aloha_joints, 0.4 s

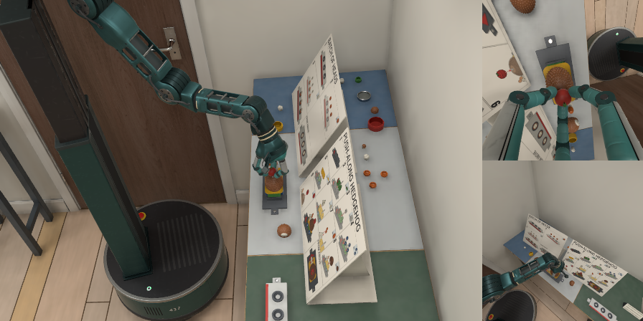R joints 37 29 63 -13 -60 -157, 473 -313 103, -6 9 -99, -55 83 10, 23, tips 0 -19 152, 18 10 152, -17 10 152. Torso joints 832. Base. Camera 292 -1454 1417, 5 68 -73, 97 -21 -12
[0.642, 0.505, 1.102, -0.219, -1.052, -2.741, 0.16, 0.000, -0.019, 0.152, 0.018, 0.010, 0.152, -0.017, 0.010, 0.152, 0.832, 0.000, 0.000, 0.000]

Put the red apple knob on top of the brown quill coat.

[0.642, 0.507, 1.075, -0.223, -1.027, -2.734, 0.05, 0.000, -0.013, 0.149, 0.007, 0.005, 0.147, -0.006, 0.005, 0.146, 0.832, 0.000, 0.000, 0.000]
